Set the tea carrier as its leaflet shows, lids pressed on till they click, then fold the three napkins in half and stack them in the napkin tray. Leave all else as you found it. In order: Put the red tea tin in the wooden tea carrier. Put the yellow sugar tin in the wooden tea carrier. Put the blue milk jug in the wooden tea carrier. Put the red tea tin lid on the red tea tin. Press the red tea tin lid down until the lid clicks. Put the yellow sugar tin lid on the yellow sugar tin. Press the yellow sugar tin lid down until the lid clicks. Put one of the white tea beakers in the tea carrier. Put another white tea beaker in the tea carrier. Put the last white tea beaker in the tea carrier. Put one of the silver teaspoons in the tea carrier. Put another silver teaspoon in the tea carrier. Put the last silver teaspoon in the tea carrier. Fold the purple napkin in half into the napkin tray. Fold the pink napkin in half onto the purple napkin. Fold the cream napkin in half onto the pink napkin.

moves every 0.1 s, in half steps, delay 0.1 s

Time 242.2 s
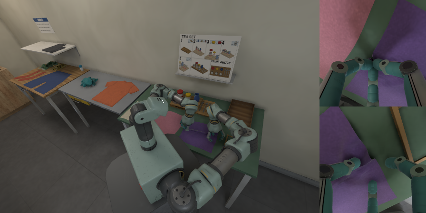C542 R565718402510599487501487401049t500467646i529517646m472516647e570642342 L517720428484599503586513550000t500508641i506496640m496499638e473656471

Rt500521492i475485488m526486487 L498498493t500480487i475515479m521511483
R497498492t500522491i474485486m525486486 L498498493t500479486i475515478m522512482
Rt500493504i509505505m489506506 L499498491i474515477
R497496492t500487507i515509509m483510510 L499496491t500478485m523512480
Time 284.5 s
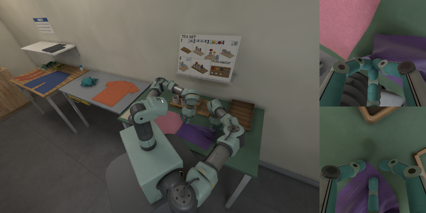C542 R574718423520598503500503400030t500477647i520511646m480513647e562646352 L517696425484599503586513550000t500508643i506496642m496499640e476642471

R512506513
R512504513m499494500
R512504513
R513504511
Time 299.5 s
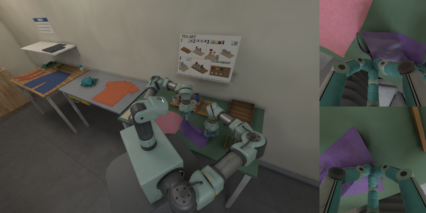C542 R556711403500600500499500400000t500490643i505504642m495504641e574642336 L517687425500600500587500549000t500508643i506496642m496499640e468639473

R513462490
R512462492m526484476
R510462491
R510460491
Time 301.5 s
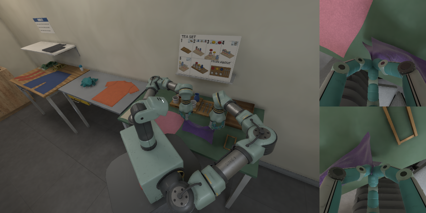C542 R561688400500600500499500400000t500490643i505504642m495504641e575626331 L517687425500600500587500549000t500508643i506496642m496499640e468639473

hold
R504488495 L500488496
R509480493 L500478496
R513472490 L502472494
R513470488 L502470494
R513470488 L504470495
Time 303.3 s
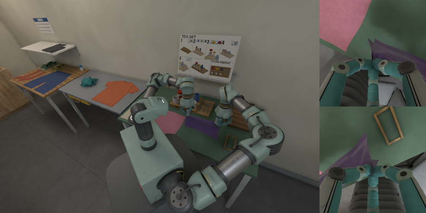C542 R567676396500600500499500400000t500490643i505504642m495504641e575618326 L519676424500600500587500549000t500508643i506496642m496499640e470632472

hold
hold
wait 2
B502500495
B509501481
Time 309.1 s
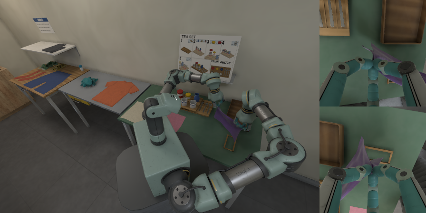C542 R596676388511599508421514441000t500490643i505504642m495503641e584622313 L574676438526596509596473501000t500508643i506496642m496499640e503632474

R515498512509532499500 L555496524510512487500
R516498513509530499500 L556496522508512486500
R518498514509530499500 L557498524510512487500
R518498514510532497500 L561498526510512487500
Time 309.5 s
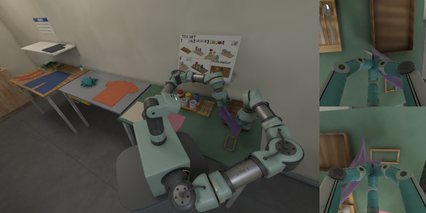C542 R599676391514598511411517457000t500490643i505504642m495503641e584623314 L584676443534593512594467492000t500508643i506496642m496499640e505632473

R520498514511532498500 L563498525510510487500
R522498515511532500500 L566498524510510485500
R523496518513530501500 L567496522512510485500
R523496518513530501500 L567496522512510485500
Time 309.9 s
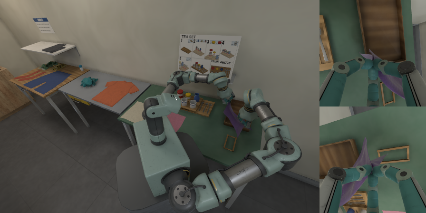C542 R603676394516598514405519476000t500490643i505504642m495503641e584625316 L596676448542590515590460484000t500508643i506496642m496499640e509634472

R523496518513530499500 L565498521511510487500
R523498518513530499500 L563498520511508487500
R523498518515530500500 L562498518510508487500
R525498518515530500500 L562498518510508485500
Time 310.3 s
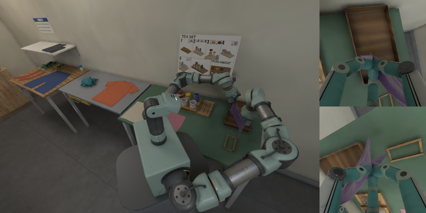C542 R607676398520596518402521495000t500490643i505504642m495503641e583627318 L607676452549585518586455476000t500508643i506496642m496499640e513636469

R525498518514530501500 L563498516512508485500
R525498518514530501500 L563498516512508485500
R524498520516528502500 L563498514511506487500
R525498518517528500500 L561498513511506487500
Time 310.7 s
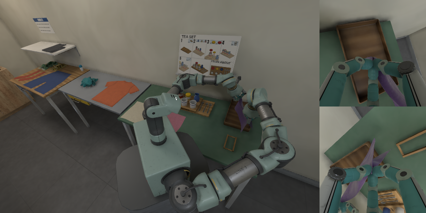C542 R612676402522595523403519514000t500490643i505504642m495503641e583630320 L619676455557580520581450469000t500508643i506496642m496499640e518638466

R525498518517528500500 L560498513511506487500
R525498518517528500500 L558498512512504485500
R527498519517528500500 L558498512512504485500
R527498519519528501500 L558500512511504487500
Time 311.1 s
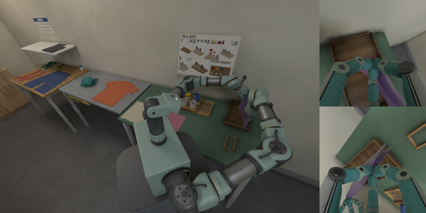C542 R617676405526592528407517532000t500490643i505504642m495503641e583633321 L630676458563574524576446464000t500508643i506496642m496499640e524640462

R526498521519528501500 L558500510511504487500
R529500520519528501500 L558498510511504487500
R529500520518526503500 L558498510511504487500
R529498518519526501500 L557498509511502487500
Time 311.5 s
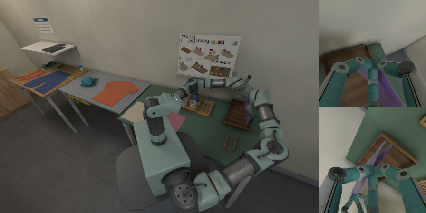C542 R622677410530589533413511548000t500490643i505504642m495503641e583636324 L641677461569567526571444458000t500508643i506496642m496499640e529643457

R529498520521526502500 L557498507514502486500
R529498520521526502500 L555498507514502486500
R529498518520524504500 L554500506511500487500
R528498517518522503500 L549500506511500487500
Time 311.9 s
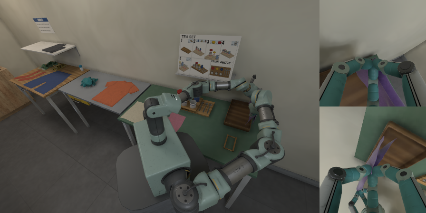C542 R628677414534586538422504562000t500490643i505504642m495503641e582639326 L651677463574560530566442453000t500508643i506496642m496499640e536645450

R525500514516520502500 L542500503511500489500
R521500512514518501500 L535498503510500491500
R516498508513514501500 L527496502507500492500
R510496506509510499500 L520496499505500493500
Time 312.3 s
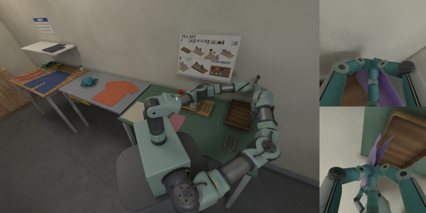C542 R633677417538582542430496571000t500490643i505504642m495503641e581641329 L659677464577554533563441450000t500508643i506496642m496499640e542647442

R506496502504506500500 L509498499
Li472517474
hold
L495496496
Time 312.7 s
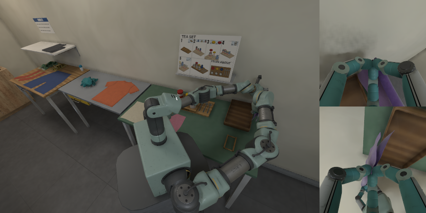C542 R634677418539581543432494573000t500490643i505504642m495503641e580642330 L662677465578552534562440449000t500508643i506496642m497499640e544648437

hold
hold
hold
hold
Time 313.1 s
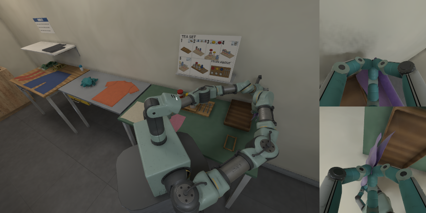C542 R634677418539581543432494573000t500490643i505504642m495503641e580642330 L662677465579552534562440449000t500508643i506496642m496499640e545648436

hold
hold
hold
hold
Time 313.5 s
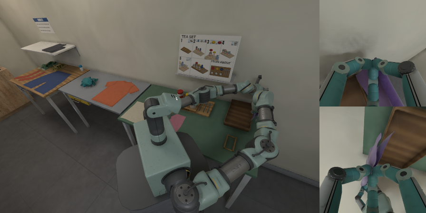C542 R634677418539581543432494573000t500490643i505504642m495503641e580642330 L662677465579552534562440449000t500508643i506496642m496499640e545648436

hold
hold
hold
hold
hold
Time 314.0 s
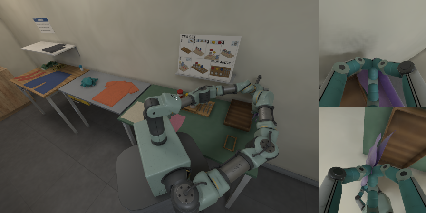C542 R634677418539581543432494573000t500490643i505504642m495503641e580642330 L662677465579552534562440449000t500508643i506496642m496499640e545648436

hold
R504500489 L495498490500498496500
R512504481498500499500 L497502486499496491500
R518510471494500498500 L499510480498494489500
R519514469494502498500 L498516478497494486500
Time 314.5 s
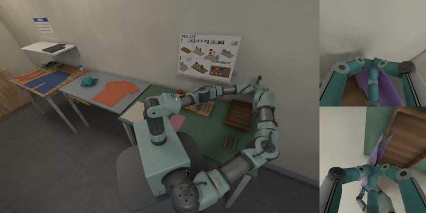C542 R636678417539582542432495573000t500490643i505504642m495503641e580642330 L662678464580550535561438450000t500508643i506496642m496499640e544649437

R515522472494502498500 L498522478497496486500e496522500
R511530478 L495530481e501520498
R501534487498502499500 L492534488500498496500e502512494
R491536494499502502500e498534506 L487536495500498500500e502512494
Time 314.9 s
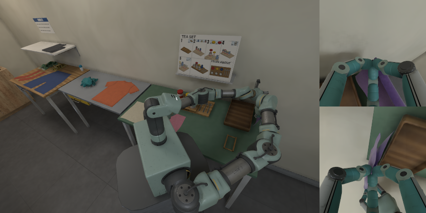C542 R639682412540582540432498574000t500490643i505504642m495503641e581644328 L663682461582545536557433452000t500508643i506496642m496499640e543652439

R481536503 L482534502500498504500
R475532509501504503500 L478530506501498509500
R469526514500504504500 L474526511502498511500
R466520515 L470518512504500512500
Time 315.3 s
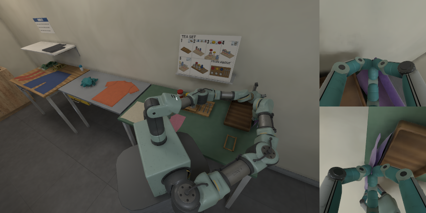C542 R636689414540583539434497575000t500490643i505504642m495503641e581649327 L660689462580547537560435453000t500508643i506496642m496499640e542654440

R463516518498502506500 L467514513503500514500
R463514518498502506500 L466512515503500514500
R460514519497502507500 L467512513502500516500
R463516518497502507500 L466512515502500516500
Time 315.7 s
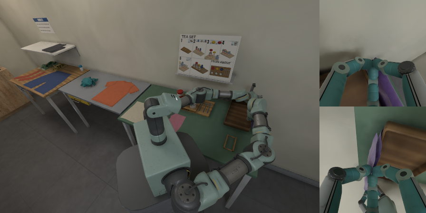C542 R630692417538585537435496576000t500490643i505504642m495503641e580650330 L655692465576552538565441452000t500508643i506496642m496499640e540653443

R463516518497502507500 L467514513504500517500
R464518516499504508500 L469516514504500517500
R464518516499504508500e487496523 L469518514504500517500
R466518515499504508500m527485476e486498525 L470516512504500517500
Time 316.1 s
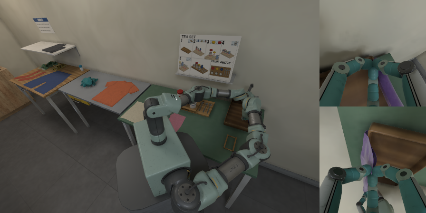C542 R624696421534587536437494577000t500490643i505504642m495503641e578651334 L650696468571559539570448451000t500508643i506496642m496499640e538652446

R466516517499504508500 L470516512504500517500
R466518517498504510500 L470516512504498517500
R466520517498504510500i474484475 L469518514504498517500
R466520517498504510500 L469518514505498519500
